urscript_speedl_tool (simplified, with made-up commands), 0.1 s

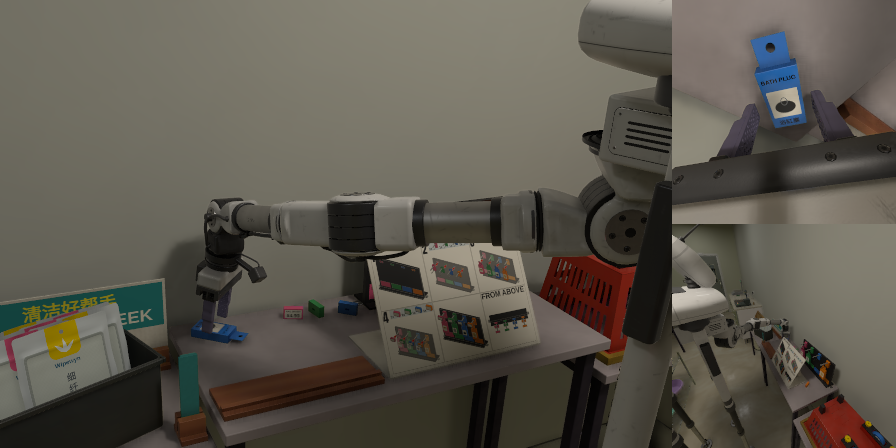R -213 664 1253, -13 99 4, -28 0 -96, 59. Base. Camera 702, 1 34 94, 100 -4 0

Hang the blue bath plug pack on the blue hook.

speedl(in_tool([0.039, -0.003, -0.082, -0.02, -0.68, 0.00]), a=5)
rq_move(144)
set_base([0.000, 0.000, 0.00])
